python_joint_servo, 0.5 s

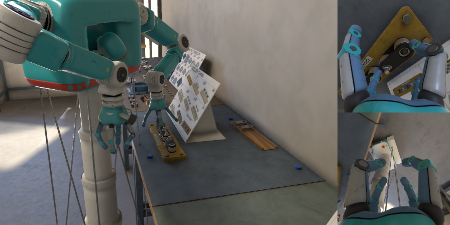R joints 73 64 -98 133 68 -67 -116, 293 -239 201, -1 0 -100, -90 -43 1, 44, tips 0 -29 123, 29 0 123, 0 29 123, -29 0 123. L joints 20 64 -89 135 -162 74 -143, 137 293 55, 6 5 -100, -61 79 1, 77, tips 0 45 123, 75 0 122, 0 -45 123, -83 0 119. Torso joints 668. Base. Camera 813 -889 597, -44 83 -34, 88 47 -1
right.servo_j([1.277, 1.108, -1.717, 2.329, 1.187, -1.161, -2.028])
right.gripper.move(0.044)
right.move_thumb(0.000, -0.029, 0.123)
right.move_index(0.029, 0.000, 0.123)
right.move_middle(0.000, 0.029, 0.123)
right.move_ring(-0.029, 0.000, 0.123)
left.servo_j([0.345, 1.113, -1.550, 2.348, -2.833, 1.296, -2.495])
left.gripper.move(0.077)
left.move_thumb(0.000, 0.045, 0.123)
left.move_index(0.075, 0.000, 0.122)
left.move_middle(0.000, -0.045, 0.123)
left.move_ring(-0.083, 0.000, 0.119)
torso.move(0.668)
base.move(0.000, 0.000, 0.000)

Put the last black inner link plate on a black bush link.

right.move_index(0.028, 0.000, 0.123)
left.servo_j([0.345, 1.113, -1.549, 2.349, -2.833, 1.296, -2.494])
left.gripper.move(0.086)
left.move_thumb(0.000, 0.050, 0.123)
left.move_middle(0.000, -0.050, 0.123)
left.move_ring(-0.084, 0.000, 0.118)
base.move(0.000, 0.000, -0.001)
